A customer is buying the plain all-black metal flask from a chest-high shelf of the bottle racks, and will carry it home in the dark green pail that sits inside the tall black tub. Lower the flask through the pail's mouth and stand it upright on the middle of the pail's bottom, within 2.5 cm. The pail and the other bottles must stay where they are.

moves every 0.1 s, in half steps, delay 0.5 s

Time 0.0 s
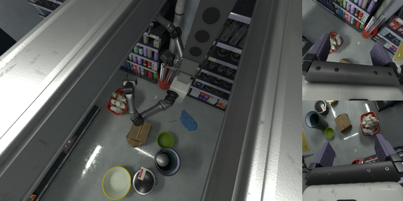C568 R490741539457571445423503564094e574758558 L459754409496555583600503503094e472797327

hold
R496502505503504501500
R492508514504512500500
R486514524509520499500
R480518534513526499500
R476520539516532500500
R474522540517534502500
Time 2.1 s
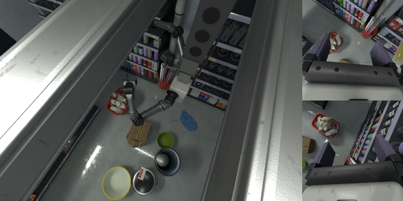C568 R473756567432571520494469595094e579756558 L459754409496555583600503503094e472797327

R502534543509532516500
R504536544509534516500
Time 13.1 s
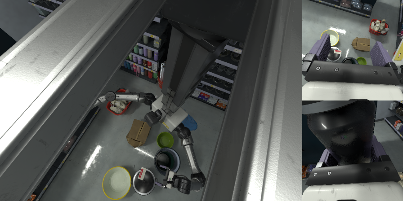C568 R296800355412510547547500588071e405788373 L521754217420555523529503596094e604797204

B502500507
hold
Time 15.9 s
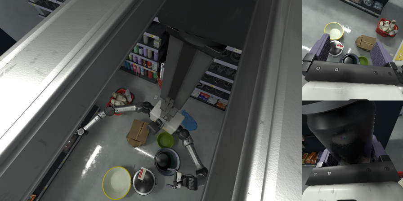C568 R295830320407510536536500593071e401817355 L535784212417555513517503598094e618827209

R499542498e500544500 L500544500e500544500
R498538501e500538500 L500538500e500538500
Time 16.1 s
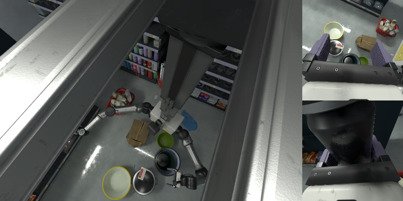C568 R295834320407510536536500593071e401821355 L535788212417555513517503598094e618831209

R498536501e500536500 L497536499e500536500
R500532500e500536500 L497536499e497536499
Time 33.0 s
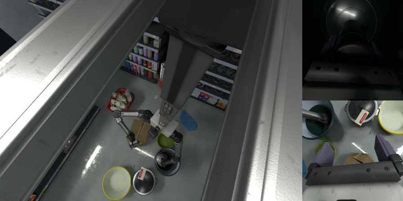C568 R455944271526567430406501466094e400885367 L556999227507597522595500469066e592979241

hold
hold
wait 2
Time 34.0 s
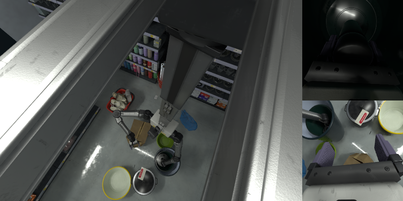C568 R455944271526567430406500466094e400885367 L555999227507597522595500469072e592979241

L500474500
L502452499
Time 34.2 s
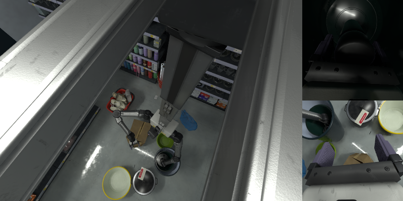C568 R455944271526567430406500466094e400885367 L555999226507597522595500469090e592979241

L503432498
L503420498
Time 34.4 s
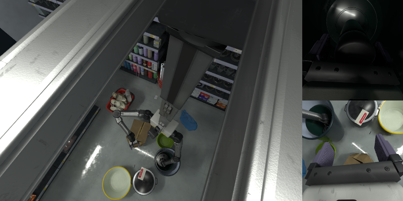C568 R455944271526567430406500466094e400885367 L555999226507597522595500469094e592979241

L502406499
L500398500
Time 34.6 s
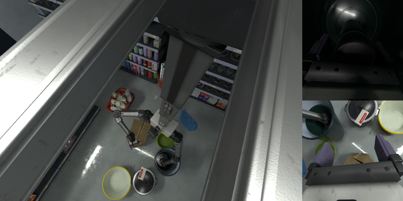C568 R455944271526567430406500466094e400885367 L555999227507597522595500469094e594977240

L497392499
L500394500
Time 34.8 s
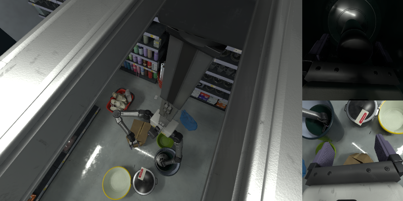C568 R455944271526567430406500466094e400885367 L555999227507597522595500469094e600973236

L500394500
L500394500
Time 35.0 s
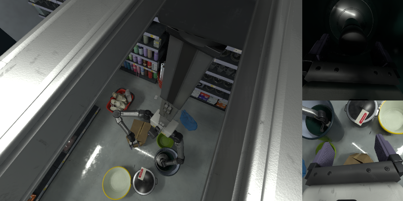C568 R455944271526567430406501466094e400885367 L556999227507597521595500469094e607968232

L500392500504498500500
L501394502508496498500
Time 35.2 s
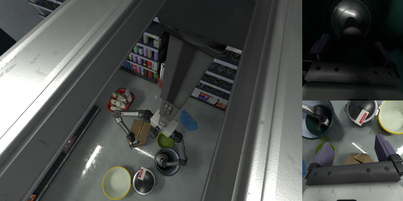C568 R455944271526567430406501466094e400885367 L556999227507597521595500469094e613961229

L501392502512494498500
L499392503516490496500
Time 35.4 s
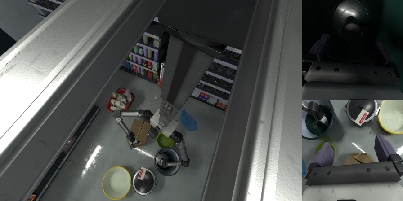C568 R455944271526567430406501466094e400885367 L555999227507597521595500469094e616958227

L499394503520486495500
L499398503522486494500
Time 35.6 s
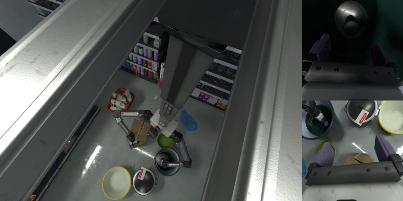C568 R455944271526567430406501466094e400885367 L556999227507597521595500469094e620952225

L499410503520488495500
L499424503519488496500
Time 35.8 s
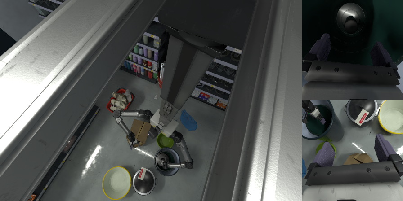C568 R455944271526567430406501466094e400885367 L556999227507597525596500471094e625944222

L499446503514492497500
L498466501508494498500
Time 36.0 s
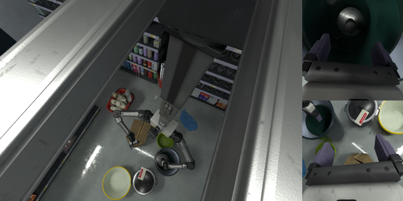C568 R455944271526567430406501466094e400885367 L556999227507595531597500475094e628939221

L498486501504498500500
hold
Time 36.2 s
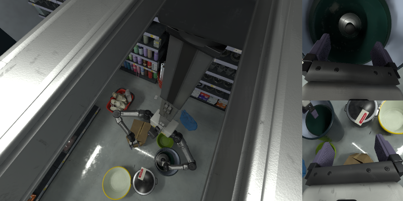C568 R455944271526567430406501466094e400885367 L556999227507593536598501479094e629937221

hold
L500500500
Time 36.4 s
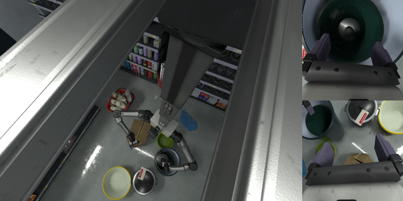C568 R455944271526567430406500466094e400885367 L556998228506590544599500485094e630933220

hold
hold
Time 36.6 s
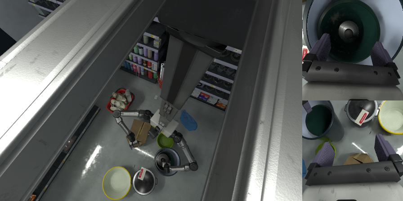C568 R455944271526567430406500466094e400885367 L556995228506589546599500486094e631932220

hold
hold
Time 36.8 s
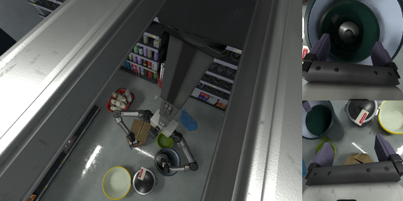C568 R455944271526567430406500466094e400885367 L556995228506588546599500486094e631933220

hold
hold
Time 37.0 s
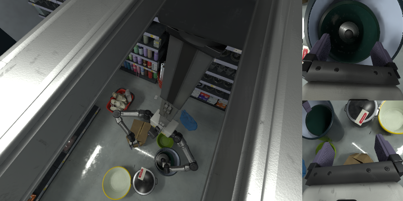C568 R455944271526567430406500466094e400885367 L556995228506588546599500486094e631932220

hold
hold
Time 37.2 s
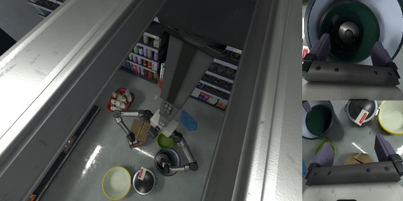C568 R455944271526567430406500466094e400885367 L556995228506588546599500486094e631932220

hold
hold
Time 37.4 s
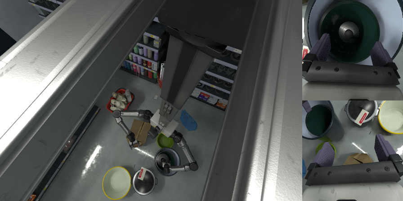C568 R455944271526567430406500466094e400885367 L556995228506588546599501486094e631932220

done
